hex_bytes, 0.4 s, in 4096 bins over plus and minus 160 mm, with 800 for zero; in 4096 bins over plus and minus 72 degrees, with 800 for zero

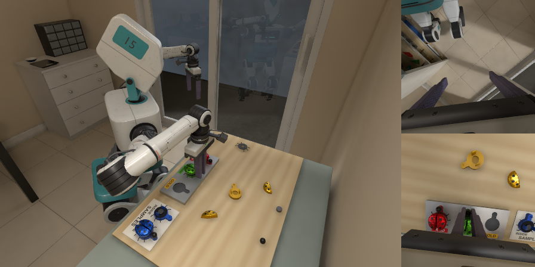R -5 624 610, 0 100 0, -52 0 -85, 16. L -47 583 1255, 0 100 0, -42 0 91, 128. Base. Camera 672, 0 58 81, 100 1 0

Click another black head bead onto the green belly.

801800829800800800CA2800800800800800800000800800800
